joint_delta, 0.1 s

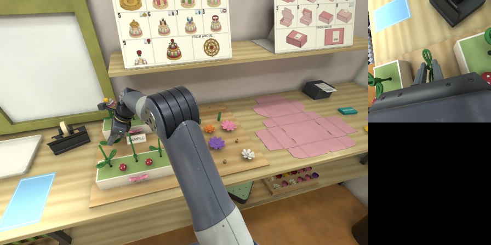R joints -19 51 57 35 67 97, 592 312 84, -5 55 -84, 100 0 -5, 17. Torso joints 360. Base. Head -14 41. Camera 23 133 634, 73 -18 -66, -24 -97 0

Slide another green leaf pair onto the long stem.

R498473507493547458494 B500500500
